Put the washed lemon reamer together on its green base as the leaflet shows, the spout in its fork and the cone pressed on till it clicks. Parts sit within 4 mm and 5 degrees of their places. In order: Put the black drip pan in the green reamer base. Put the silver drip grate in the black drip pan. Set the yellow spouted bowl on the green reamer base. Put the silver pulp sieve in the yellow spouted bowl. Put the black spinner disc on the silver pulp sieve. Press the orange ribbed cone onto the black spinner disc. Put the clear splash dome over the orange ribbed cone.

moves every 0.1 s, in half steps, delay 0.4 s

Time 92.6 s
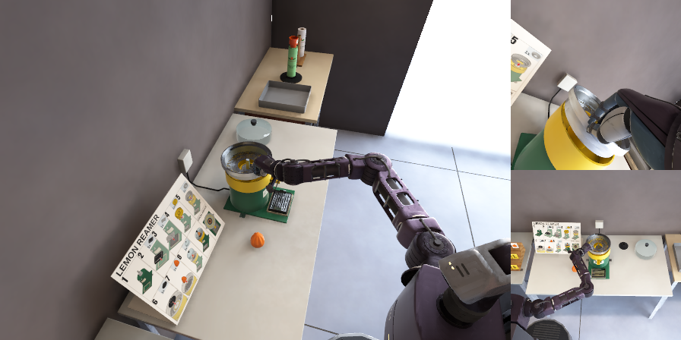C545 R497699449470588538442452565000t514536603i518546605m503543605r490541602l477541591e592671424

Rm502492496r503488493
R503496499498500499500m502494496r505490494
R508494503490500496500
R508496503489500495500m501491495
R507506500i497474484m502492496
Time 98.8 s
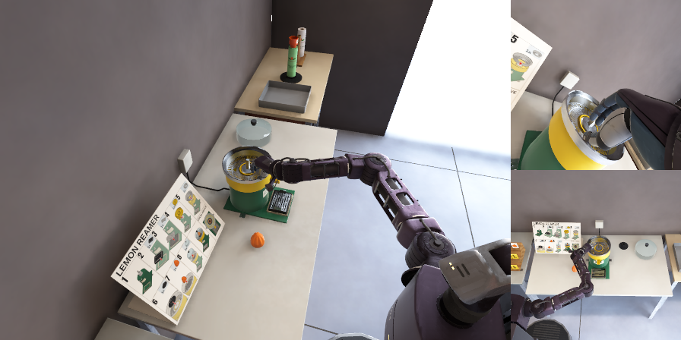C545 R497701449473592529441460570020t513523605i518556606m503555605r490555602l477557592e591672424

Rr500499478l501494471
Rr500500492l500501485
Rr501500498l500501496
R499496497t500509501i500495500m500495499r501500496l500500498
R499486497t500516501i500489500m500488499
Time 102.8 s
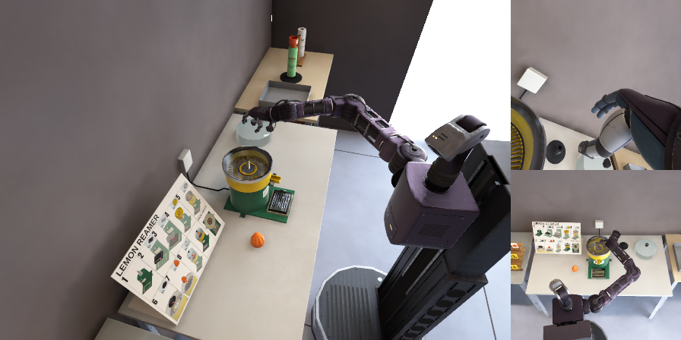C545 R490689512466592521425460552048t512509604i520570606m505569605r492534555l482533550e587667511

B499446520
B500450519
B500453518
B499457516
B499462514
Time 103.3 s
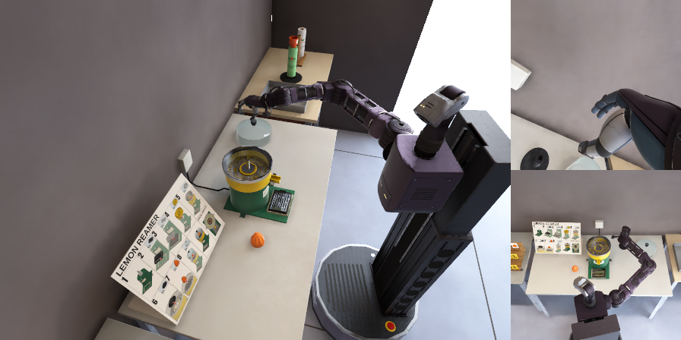C545 R485689530465592519421460547048t512509604i520570606m505569605r492534555l482533550e581667538

B499466513
B499471511
B499475509
B499481507
B500487505
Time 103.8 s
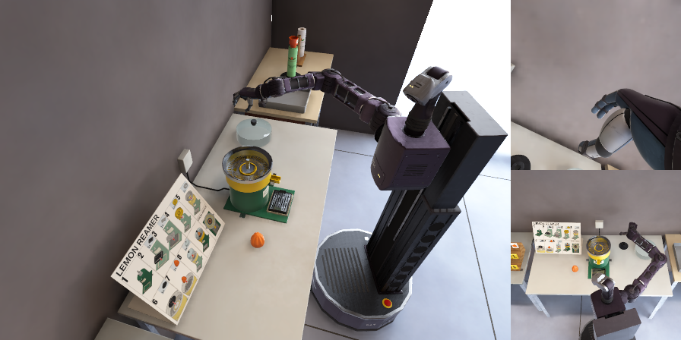C545 R480689543463592517418460542048t512509604i520570606m505569605r492534555l482533550e575667557

B500492503
hold
hold
R500508496496504502500
R499522494491510504500
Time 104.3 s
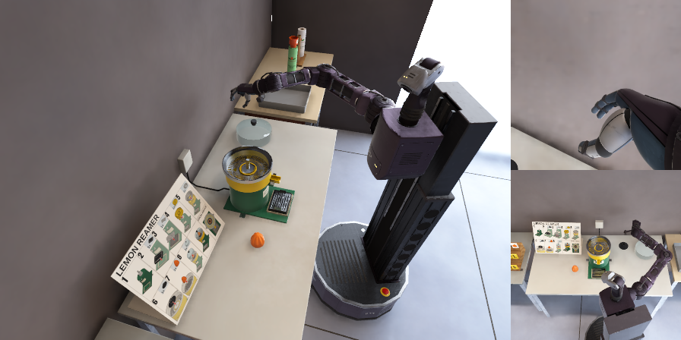C545 R477689550463592516417460539048t512509604i520570606m505569605r492534555l482533550e573667565

R494538494484516507500
R492550490481520507500
R491558487478524509500
R490564486475526510500
R490566486475526510500
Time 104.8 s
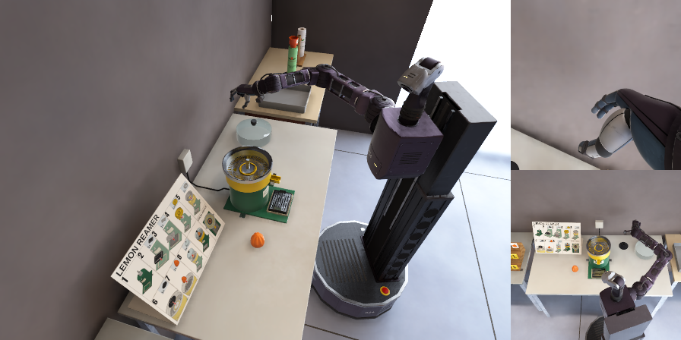C545 R477692549462592513420460544048t512509604i520570606m505569605r492534555l482533550e572669565

R490568486475526510500
R491566487474526512500e484526485
R491566487474528512500e481526481
R490566486474528512500
R491568485475526510500
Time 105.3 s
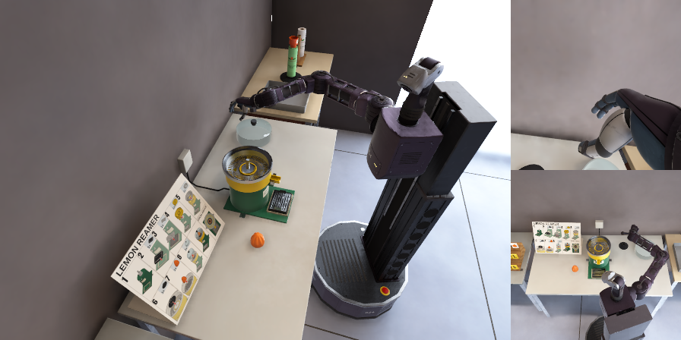C545 R473709546456590502436467569048t512509604i520570606m505569605r492534555l482533550e568676561

R491568485475526510500
R491566487475526510500
R491566487475528510500
R491566485474528512500
R491564485476524511500
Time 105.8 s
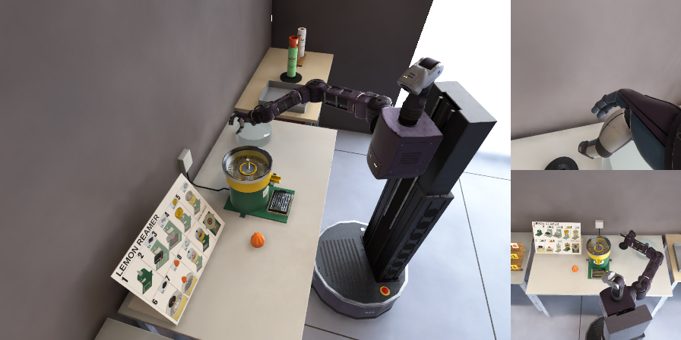C545 R470724543448585494455479587048t512509604i520570606m505569605r492534555l482533550e563685556

R494562487479522508500
R498554492487514506500e493526477
R500544496e496520483
R501526498e496508491
R501510498500500500500e498504496
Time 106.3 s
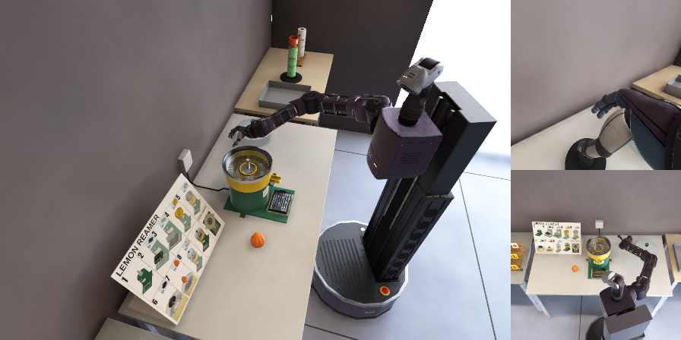C545 R467742540438578489479498598048t512509604i520570606m505569605r492534555l482533550e560695548

hold
hold
hold
hold
R503514499
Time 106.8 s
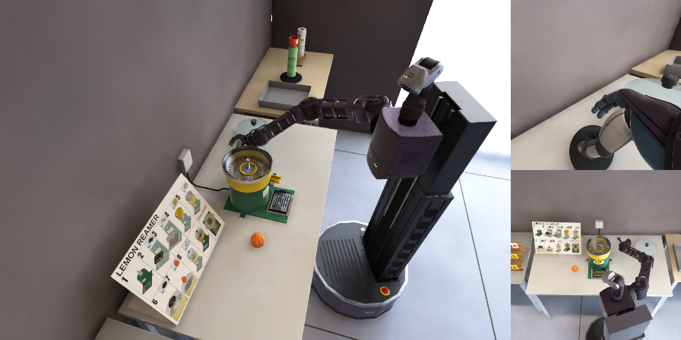C545 R467749539437577488482500598048t512509604i520570606m505569605r492534555l482533550e559697546

R501530498
R502544497
R501544498
R502536497
R503524499
hold
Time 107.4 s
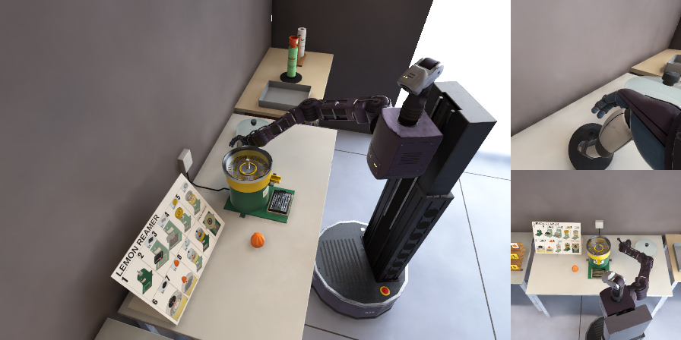C545 R467754539437577488482500598048t512509604i520570606m505569605r492534555l482533550e559700544

R503504499
R501498498
hold
hold
hold
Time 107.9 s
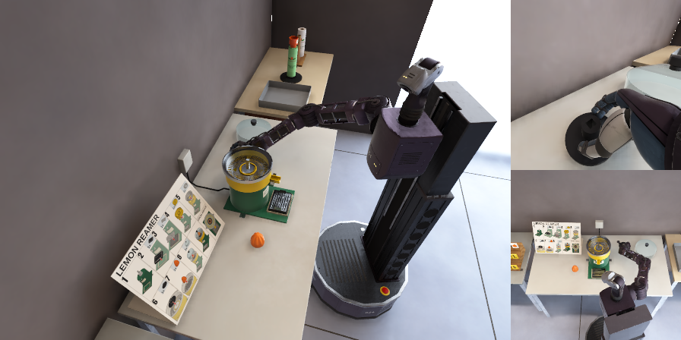C545 R467760539437577488482500598048t512509604i520570606m505569605r492534555l482533550e559703541

hold
hold
R501496498
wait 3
Rt500505500i500495500m500495500
hold
Rt500505500i500495500m500495500
Rt500504500i500495500m500495500
Rt500504500i500495500m500495500
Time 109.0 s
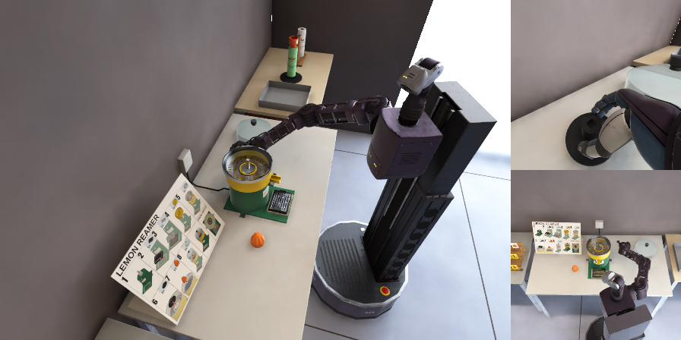C545 R467760539437577488482500598048t512509604i520570606m505569605r492534555l482533550e558703541

Rt500504500i500494500m500495500
Rt500504500i500494500m500495500
Rt500504500i500494500m500495500
Rt500501500i500499500m500499500
Rt500505499i500498499m500499499l500500499
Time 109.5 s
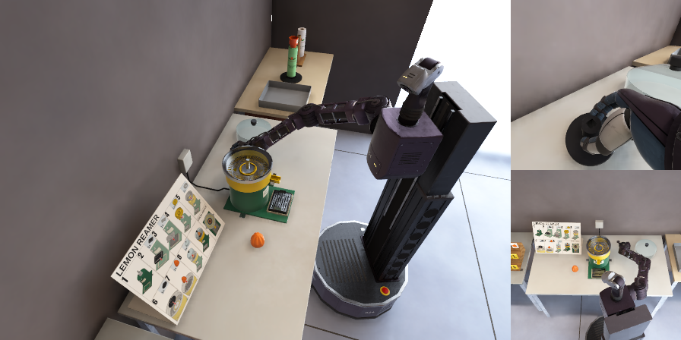C545 R467760539437577488482500598032t513516605i520561606m505561605r492534555l482533550e558703541

Rt501511498i499496499m500497499r500500498l501500498
Rt501512497i499494498m500496498
R503492499i499493499m500494499r500500497l501500498
R503478499t501511498m500494498l500500498
R501462498r500500498
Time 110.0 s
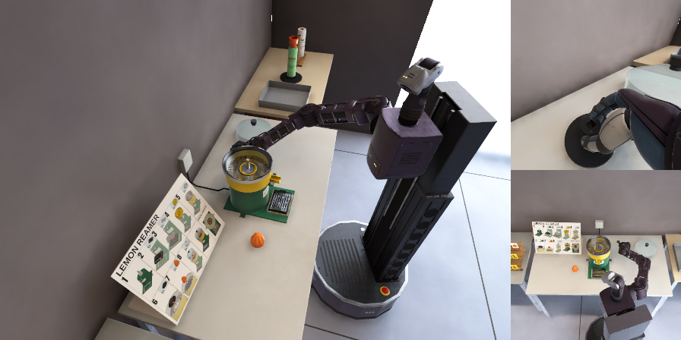C545 R467760539437577488482500598027t513518604i520558606m505558605r492534554l482533549e558703541

R501450498r500500498l500500498e500472519
R501448498
R501454498r500500498l501501498
R501468498
Rr500500498l500501498
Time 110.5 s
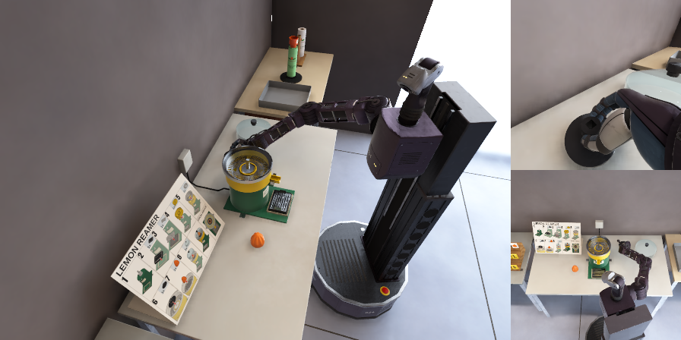C545 R467754539437577488482500598026t513518604i520557606m505557605r492534551l482533547e559700544

hold
hold
R504484493500494500500r499501499l500501499
R506468487500486500500
R508448479500476500500
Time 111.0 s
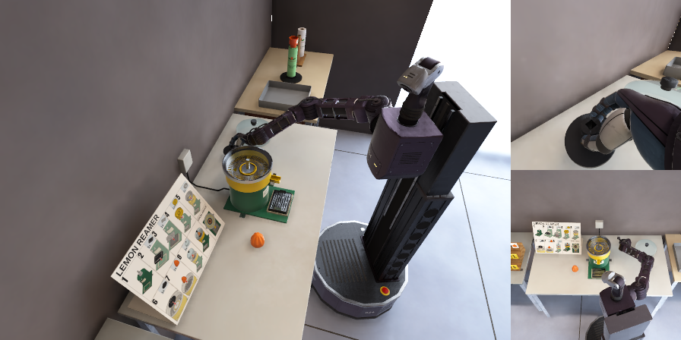C545 R467747539437577488482500598026t513518605i520557606m505557605r492534549l482534544e559697546

R510434473500468500500
R512422470500462500500r500501499
R513416468500460500500e522454540
R511416467500458500500e521454534
R512416465500458500500e519454531
R511414464500458500500
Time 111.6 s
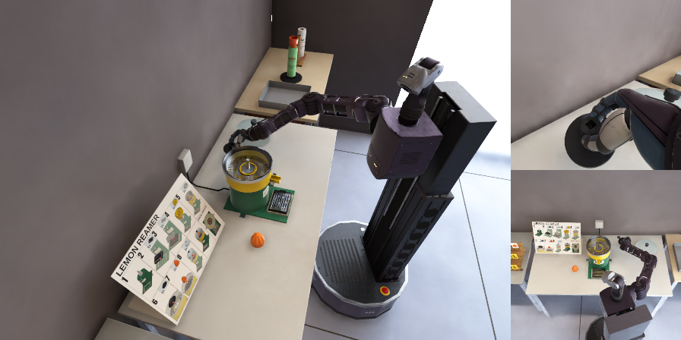C545 R468737535440577478465500594026t513518605i520557606m505557605r491535548l482535543e563691553

R512414465500458500500
R512416463500456500500
R513422461500456500500
R513430456500458500500
R515438450500458500500
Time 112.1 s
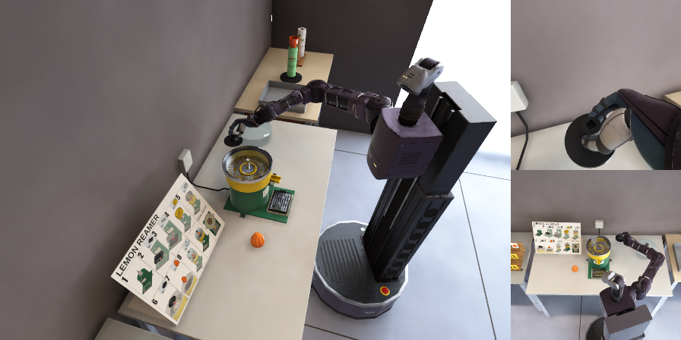C545 R471716526452577458434499575026t513518605i520557606m505557605r491535547l482535543e567680560

R516452441500458500500
R520462435500458500500
R521474428500458500500e488488490
R523482422500458500500e482492484
R524492416500458500500e480494483
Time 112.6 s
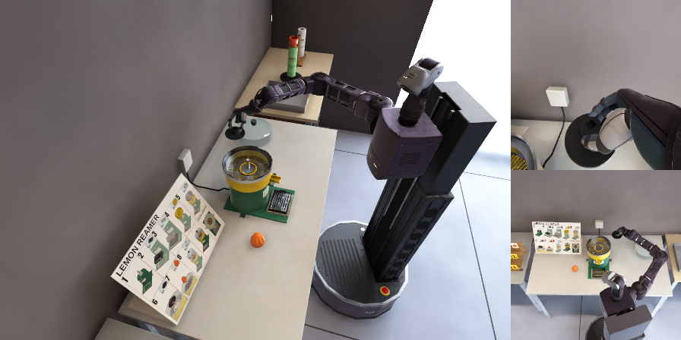C545 R475698513472577443410499544026t513518605i520557606m505557605r491535547l482535543e567674561

R527498413500458500500e478500479
R527498413500458500500e475506475
R525496414498460499500
R526500417500462500500
R525502423500464500500
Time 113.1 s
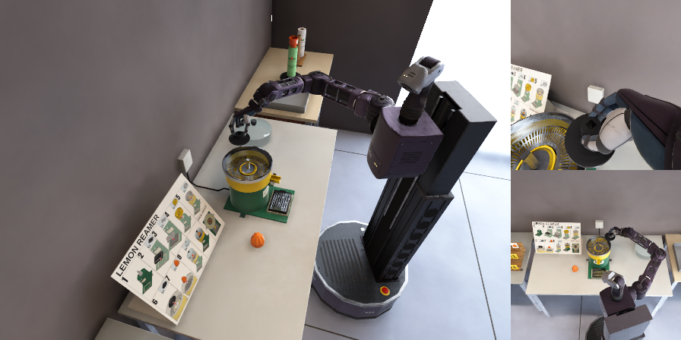C545 R481695493494577437400499509026t513518605i520557606m505557605r491535547l482535543e563672557

R518514445500474500500
R510524469500486500500
R506520487500494500500
hold
hold
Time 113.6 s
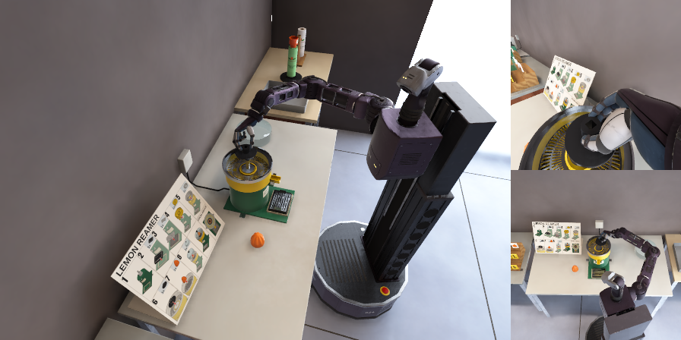C545 R487695476513577438402500480026t513518605i520557606m505557605r491535547l482535543e556675549

hold
R501506498498500499500
R501512498
R501514498
R501512498i499494498m500496499r500501500
R503508499
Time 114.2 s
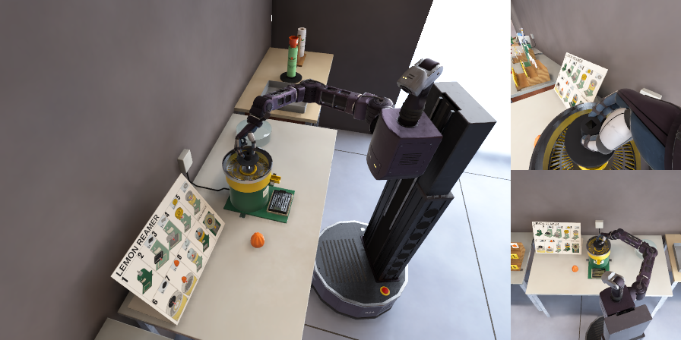C545 R487699473516577438403500476026t513518605i520557606m505557605r491535547l482535543e555676548

hold
hold
hold
R502502497504500500500
R500508496506500502500
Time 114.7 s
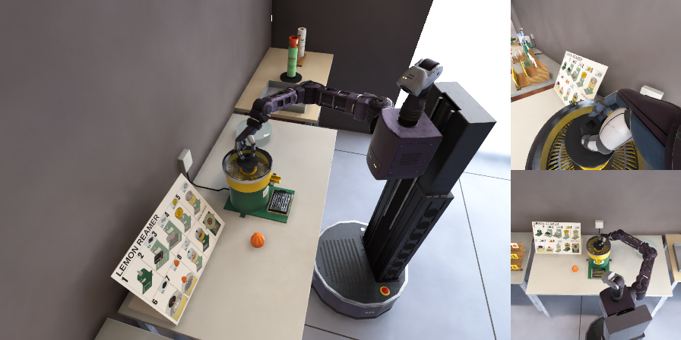C545 R487701474516576438403500475026t513518605i520557605m505557605r492536547l482535543e555678548

R502520497
R501530498
R501536498502500501500
R502536497
R504528498
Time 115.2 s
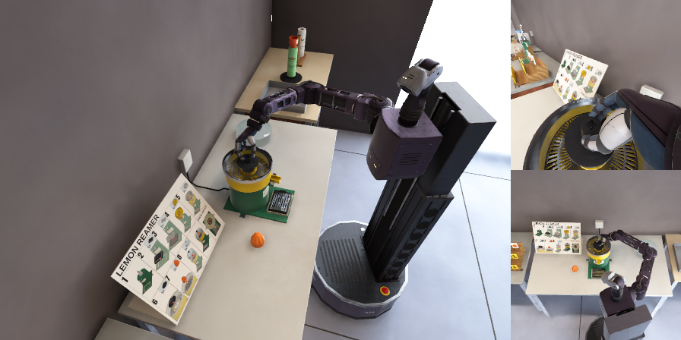C545 R487703473515578440403500475026t513518605i520557605m505557605r492536547l482535543e555678548

R504520498
hold
R501502498
hold
hold
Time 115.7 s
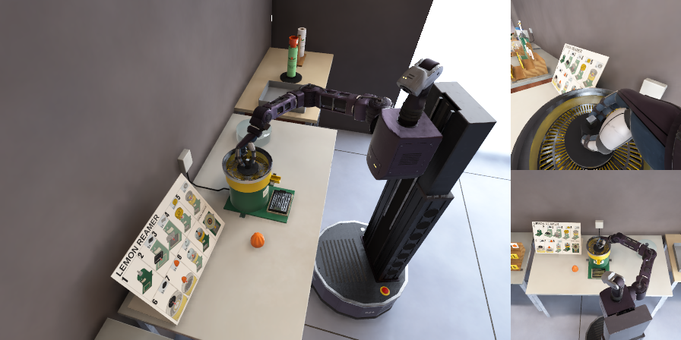C545 R487711473515579440403500475026t513518605i520557605m505557605r492536547l482535543e556682548

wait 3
R502500497
hold
hold
Rt500506499i500497499m500498499
Rt500499500i500499500m500499500
Rt500498500i500502500m500502500
Rt500496500i500504500m500504500
Rt500493500i500510500m500509500r500500501l500500501
R503500499i500508500r500500503l501498502
Rt500498500i500505500r500498505l500498504
Ri500501500r500499503l500499503
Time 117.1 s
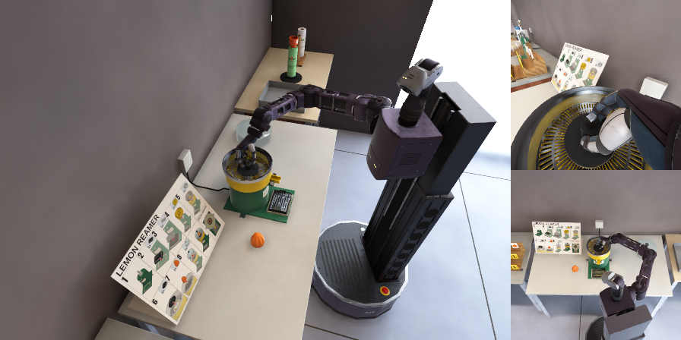C545 R487712473515579440403500475031t513516605i520559605m506559605r492536547l482535543e555682548

R501492498r500498503l500500502
R501480498r500499503l500500503
R502464497r500499503l500500502e499476502
R502450497
R503448499r500500501l500500501
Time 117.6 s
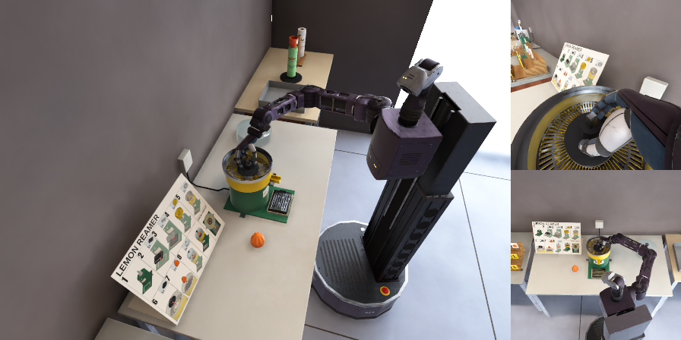C545 R487711473515579440403500475043t513512605i520567605m506567605r492534552l482533547e556682548

R503454499r500500501
R501470498
R502484497l501500501
R502494497
hold
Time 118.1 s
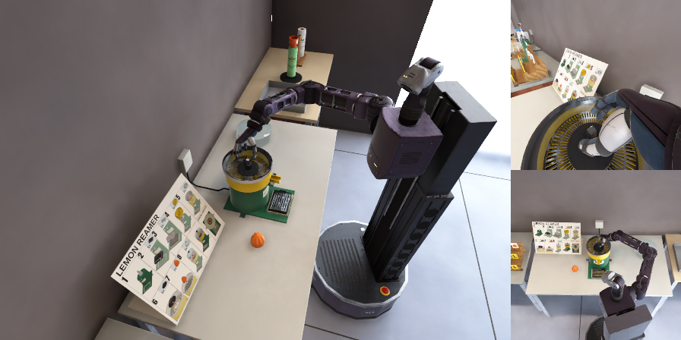C545 R487702473515579440403500476043t513512605i520567605m506567605r492534555l482533549e555677548

hold
R505500482500502500500t500494500i500506500m500506500
R509500463500506500500t500484500i500516500m500516500
R514498436500510500500
R517498416500512500500
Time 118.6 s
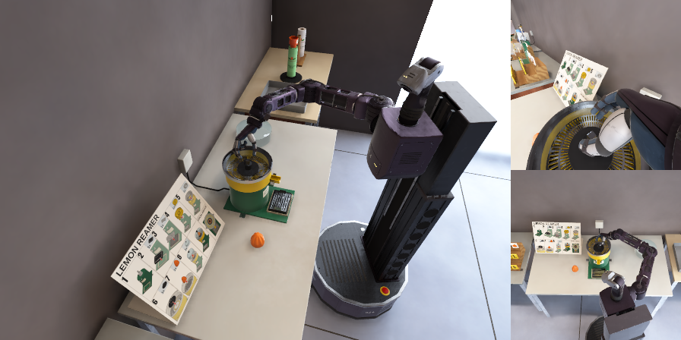C545 R487699473515579440403500475043t513512605i520567605m506567605r492534556l482533550e555676548

R520498401499514502500
R520500392499514502500e467488444
R523500389497516501500
R523500389498516499500
R523506389498518499500
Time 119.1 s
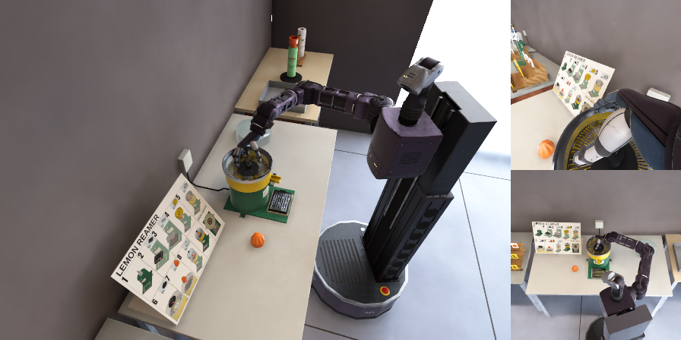C545 R490700458510578439401500484074t513496605i520582606m506583605r492534556l482533550e550675541

R522518393500518500500
R521540402499520502500
R518562415499522502500
R514584440497522501500
R511598464497520501500e506562457
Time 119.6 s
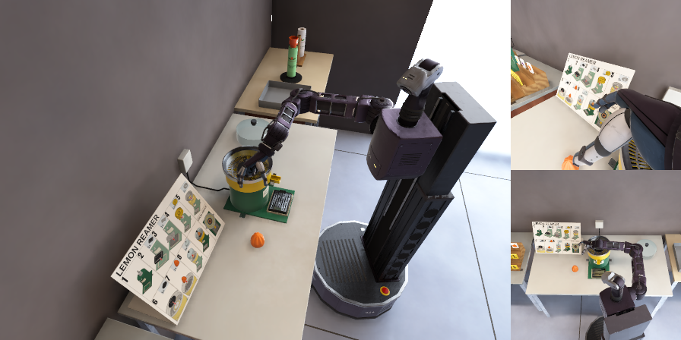C545 R494701430502578437400500497075t513496605i520583605m506583605r492534556l482533550e542675522

R507608485499518502500e513566472
R503608495499516502500e516566479
R504606498500514500500e520568484
R503592499500512500500e520558484
R504574500500508500500e516544486
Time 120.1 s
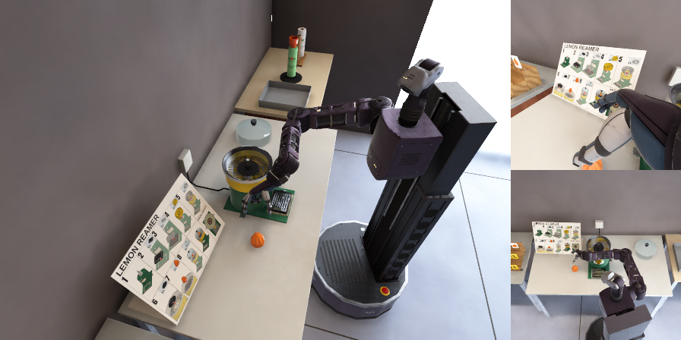C545 R497722417490577437401500515075t513496605i520583605m506583605r492534556l482533550e541688507

R503552499
R503528499
hold
hold
hold
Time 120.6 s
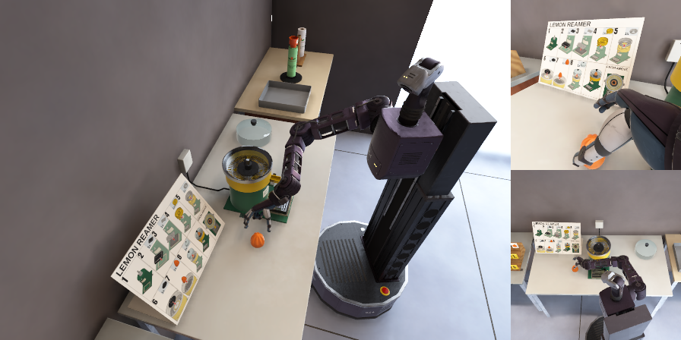C545 R497743417486577437403500523075t513496605i520583605m506583605r492534556l482533550e545701504

hold
hold
R500498500
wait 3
R503512499
R501528498
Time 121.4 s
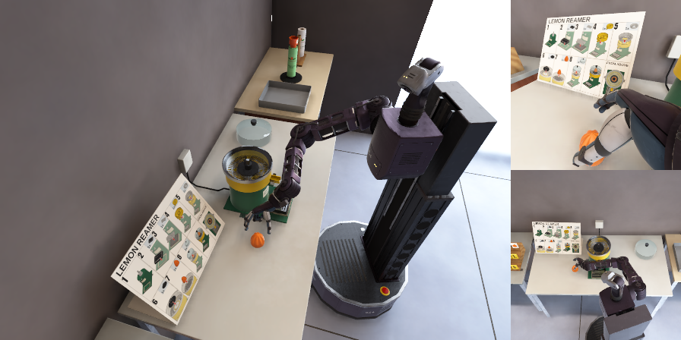C545 R497744417485577438403500523075t513496605i520583605m506583605r492534556l482533550e546702503

R501546498
R501554498
R503552499
R503546499e511520490
R503534499e508514491
R501524498e506510494
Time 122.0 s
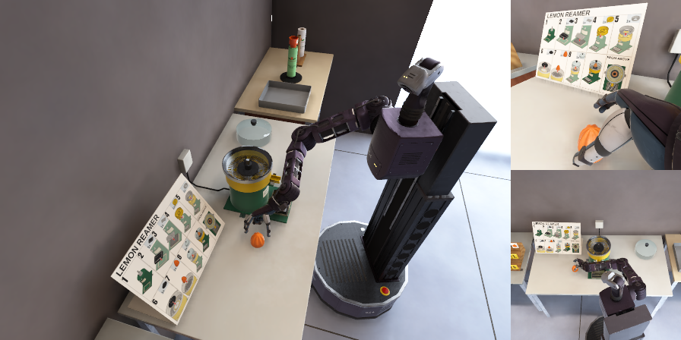C545 R497754417486577438403500523075t513496605i520583605m506583605r492534556l482533550e548707502

Re504506498
R503504499
hold
hold
hold
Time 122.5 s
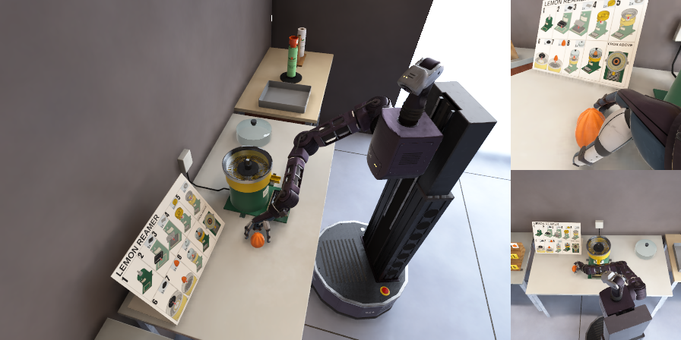C545 R497760417485577438403500523075t513496605i520583605m506583605r492534556l482533550e550710500

Rt500505500i500496500m500495500
hold
Ri500496500m500495500
Rt500504500i500496500m500495500
Rt500504500i500496500m500495500
Rt500504500i500496500m500495500
Rt500504500i500496500m500495500
Rt500504500i500496500m500495500
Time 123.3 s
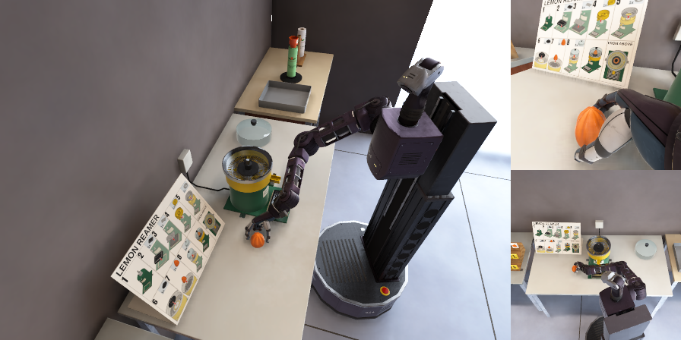C545 R497760417485577438403500523065t513501605i520578606m506578605r492534556l482533550e550710500

Rt500504500i500496500m500495500
Rt500500499i500496500m500499500
Rt500499500i500496500
Ri500495500m500501500
Rt500507500i500499499m500497499
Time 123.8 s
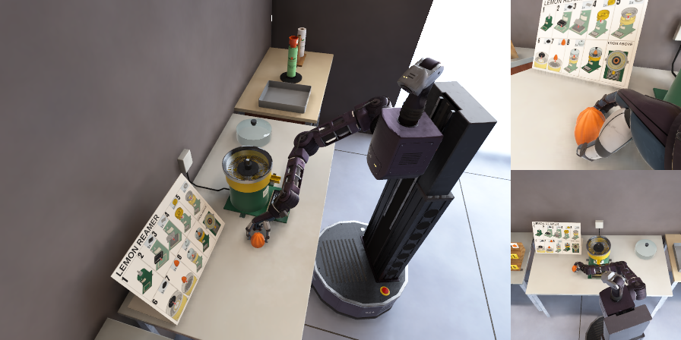C545 R497760417485577438403500523053t513506605i520572606m505571605r492534556l482533550e550710500

Rt501518499i499496500m500493499r500500498l500500498
Rt502526497i499492499m500489498
Ri499489499m500489498r500500497
R500492500t501523496i499487498m499487497l501500498
R500478500m499486497r500500498
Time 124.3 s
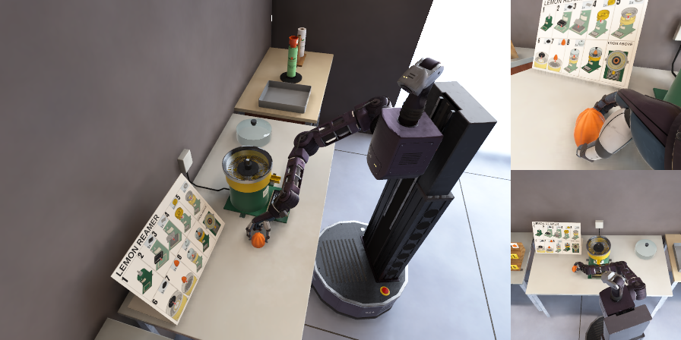C545 R497760417485577438403500523050t513507604i520569605m505570605r492534555l482533550e550710500

R501460498t501523496r500500498l501500498
R501446498m500487497r500500498l500500498
R501442498e484468511
R502450501t501524496i499489499r500500498l500500498e485470509
R503466499e491480506
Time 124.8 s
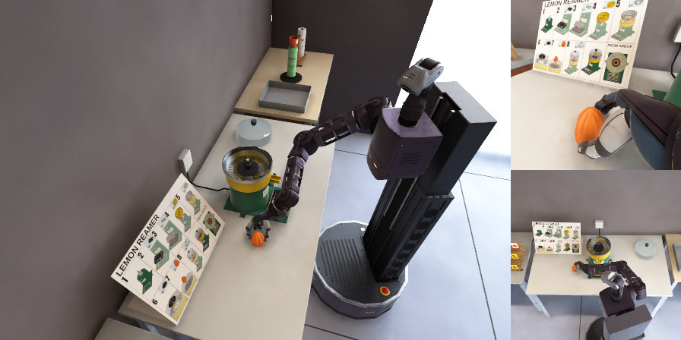C545 R497757417485577438403500523048t513508604i520568605m505569605r492533552l483533547e549709501

Re496492502
R501494498r500501498l500501499
hold
hold
R503480499
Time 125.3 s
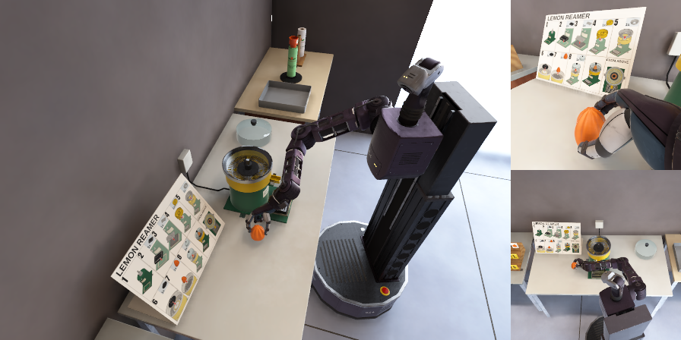C545 R497747417485577438403500523048t513508605i520568605m505569605r492533549l482533544e546703503

R503456499r499501499l500501499
R501428498499502502500e485462509
R501406498e480448509
R501388498e480440509
R503380499r500501500e481434507
R502376504e483430508
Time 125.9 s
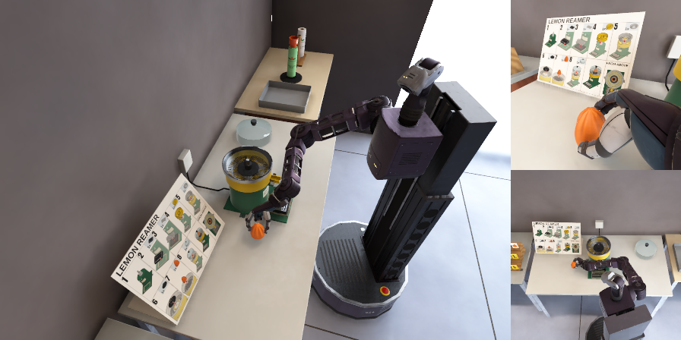C545 R497741417485577438403500523048t513508605i520568605m505569605r492535547l482535543e545700504

R500380514e487428518
R497390536499500502500e493438533
R493404560e500444557
R488430587
R486456605
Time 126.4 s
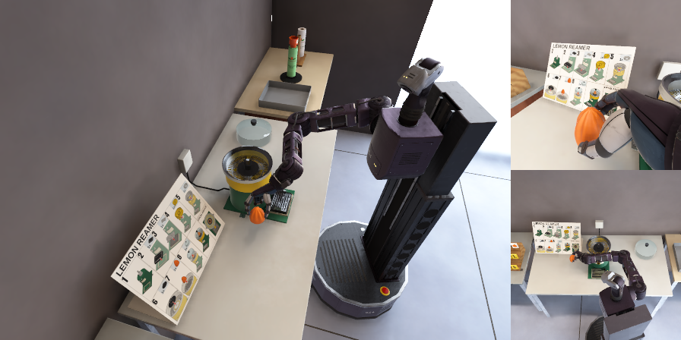C545 R497713418484576437403500524048t513508605i520568605m505569605r491536547l482535543e540683507

R483478614
R483490617e537498603
R483498617501500503500e543498600
R484500615e547500591
R486500612e549500583
